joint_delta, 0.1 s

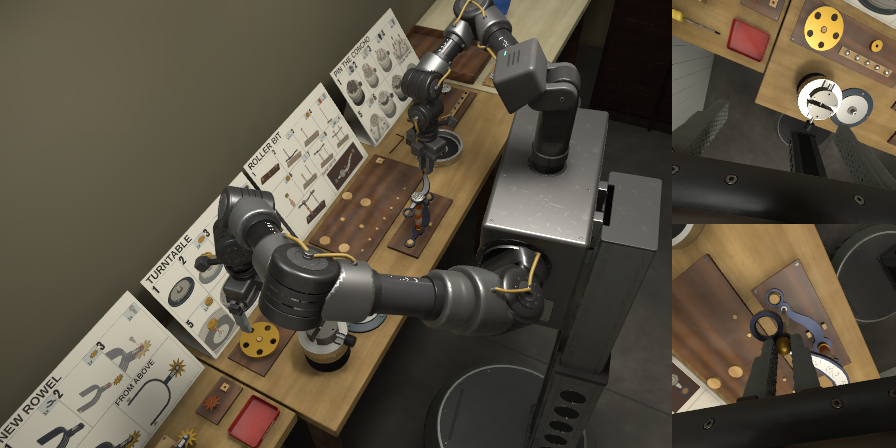R joints 103 56 -124 130 -67 -9 98, 381 -361 1024, 0 0 -100, -88 47 0, 16. L joints 128 33 -128 95 -72 29 147, 549 315 1231, 0 0 -100, 0 -100 0, 110. Torso joints 881. Base. Camera 34 868 2261, 32 -58 -75, -93 -36 -12

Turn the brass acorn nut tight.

R497505501499504497539484 L498500500501501498501500 T501 B500500500
